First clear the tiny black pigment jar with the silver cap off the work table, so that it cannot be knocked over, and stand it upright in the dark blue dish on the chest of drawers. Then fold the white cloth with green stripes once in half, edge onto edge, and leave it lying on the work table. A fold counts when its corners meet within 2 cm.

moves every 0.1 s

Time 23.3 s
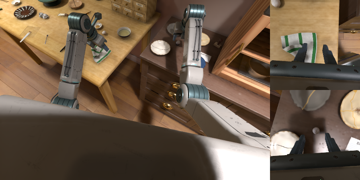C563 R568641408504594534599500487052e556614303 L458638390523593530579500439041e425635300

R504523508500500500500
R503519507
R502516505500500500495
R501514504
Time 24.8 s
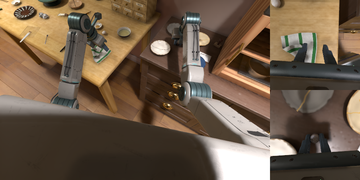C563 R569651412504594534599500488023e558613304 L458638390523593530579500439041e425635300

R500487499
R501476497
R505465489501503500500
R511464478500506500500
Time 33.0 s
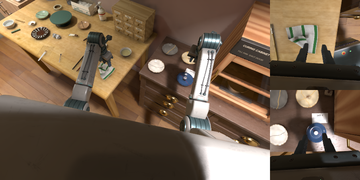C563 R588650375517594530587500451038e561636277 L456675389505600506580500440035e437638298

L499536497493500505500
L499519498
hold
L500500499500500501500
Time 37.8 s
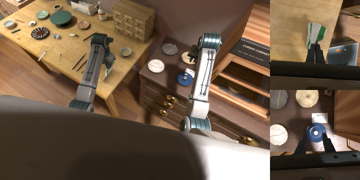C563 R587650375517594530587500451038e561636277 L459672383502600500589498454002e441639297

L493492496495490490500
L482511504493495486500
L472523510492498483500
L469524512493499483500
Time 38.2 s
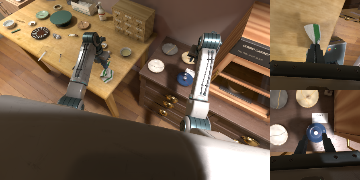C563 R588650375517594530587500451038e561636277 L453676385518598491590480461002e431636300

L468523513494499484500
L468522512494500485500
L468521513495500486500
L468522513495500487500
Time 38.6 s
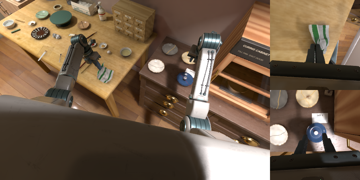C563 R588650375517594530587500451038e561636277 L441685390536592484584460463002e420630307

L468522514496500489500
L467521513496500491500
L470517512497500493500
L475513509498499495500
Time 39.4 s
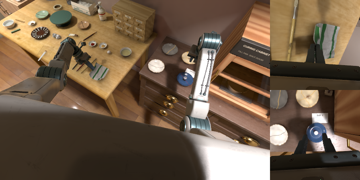C563 R588650374517594530587500451038e561636277 L427694396549585479578447466002e416614324

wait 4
L501497498
hold
hold
L501498498
hold
hold
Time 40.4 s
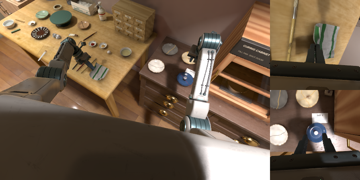C563 R588650374517594530587500451038e561636277 L427694396549585479578447466002e416614324

L503493497502500504500
L506488495504501509500
L510483492506501514500
L513479490508502517500
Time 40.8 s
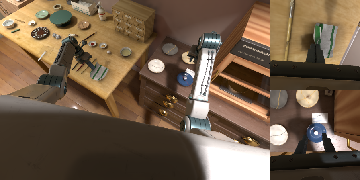C563 R588650374517594530587500451038e561635277 L429691395540590482582456463002e416621316

L516480489509501519500
L518484490509501520500
L519488491509500521500
L520493491509500521500
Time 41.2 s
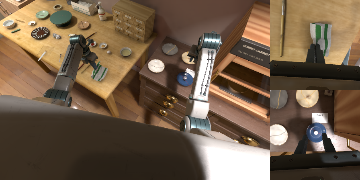C563 R588650375517594530587500451038e561636277 L434686392517598493589482459002e420631305

L522499490509500520500
L522505489508500519500
L520508490507500516500
L515507492506500512500
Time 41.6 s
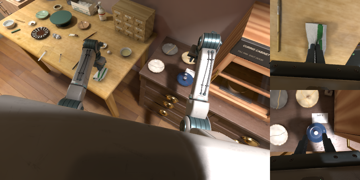C563 R588650375517594530587500451038e561635277 L442687388494600503591507458002e431638297

L509504495503500507500
hold
L501499499500500501500
hold
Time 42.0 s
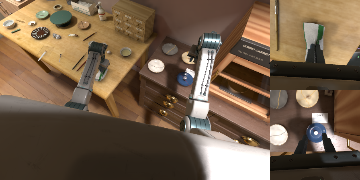C563 R588650375517594530587500451038e561636277 L444688387487599506590514459002e436639295

hold
L499504499499498496500
L499509498497496493500
L498513498496494491500
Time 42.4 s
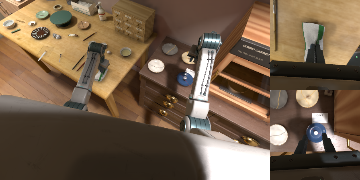C563 R587650375517594530587500451038e561636277 L444690387491600504591510460002e434639296

L499514498496494491500
L501514498498496493500
L503512498
L502508498
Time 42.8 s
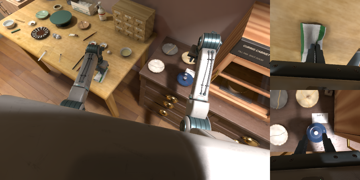C563 R588650375517594530587500451038e561635277 L444696387500600500594500465002e432638297

hold
hold
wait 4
L500499499
hold
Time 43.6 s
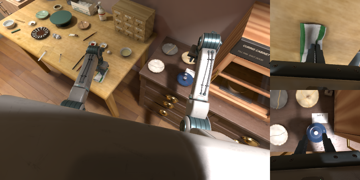C563 R588650375517594530587500451038e561636277 L444697387500600500594500465002e432638297

hold
L500498500500500500520
hold
hold
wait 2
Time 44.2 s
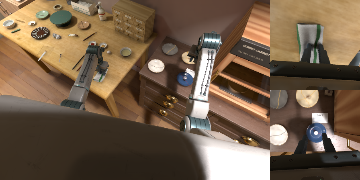C563 R588650375517594530587500451038e561636277 L444697387500600500594500465022e432638297

hold
L500492499500500500504
L500480499
L499468499500500500521
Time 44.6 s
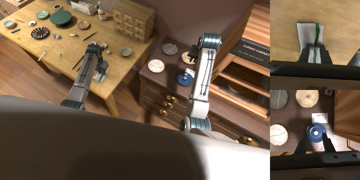C563 R588650375517594530587500451038e561635277 L444694387500600500594500465026e432638297

L499458500
L498456501500500500527
L497458502
L497462502500500500531
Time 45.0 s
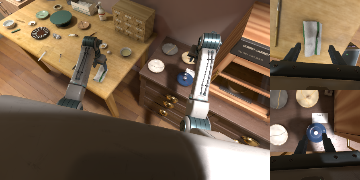C563 R588650375517594530587500451038e561636277 L443680387500600500594500465073e429637299

L497464502
L497468502500500500516
L498474501
L499483500
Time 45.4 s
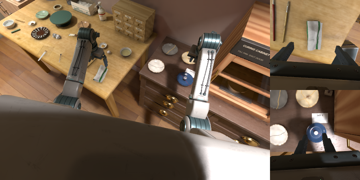C563 R588650375517594530587500451038e561636277 L442669388500600500594500465110e427635301

hold
hold
hold
hold
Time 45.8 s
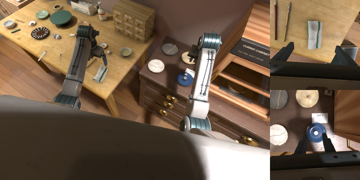C563 R588650375517594530587500451038e561636277 L442667388500600500594500465110e427635302

L500498499
hold
hold
hold
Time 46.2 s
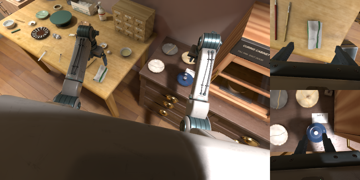C563 R588650375517594530587500451038e561636277 L442667388500600500594500465110e427635302

hold
hold
hold
hold
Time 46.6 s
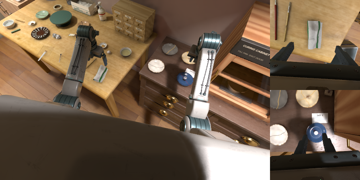C563 R588650375517594530587500451038e561636277 L442667388500600500594500465110e427635302

done
